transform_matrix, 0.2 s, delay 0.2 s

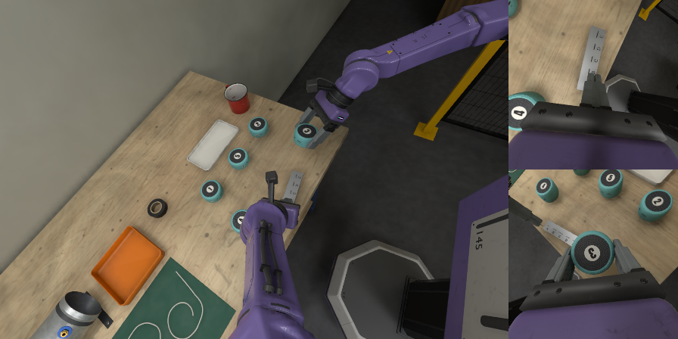R 488 -258 112, 45 49 -74, 67 -73 -8, 70. L 474 -56 65, 1 -53 -85, -99 -12 7, 0. Camera 369 124 691, 33 -35 -88, -90 -40 -18
right matrix: 0.584 0.675 0.452 0.488 0.467 -0.734 0.493 -0.258 0.664 -0.077 -0.744 0.112; gripper: 0.070
left matrix: 0.141 -0.990 0.005 0.474 -0.839 -0.122 -0.530 -0.056 0.525 0.070 -0.848 0.065; gripper: 0.000

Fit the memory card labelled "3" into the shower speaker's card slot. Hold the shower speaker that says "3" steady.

right matrix: 0.485 0.726 0.488 0.503 0.374 -0.676 0.634 -0.225 0.791 -0.125 -0.599 0.103; gripper: 0.059
left matrix: 0.405 -0.913 -0.055 0.467 -0.712 -0.277 -0.645 -0.060 0.574 0.301 -0.762 0.102
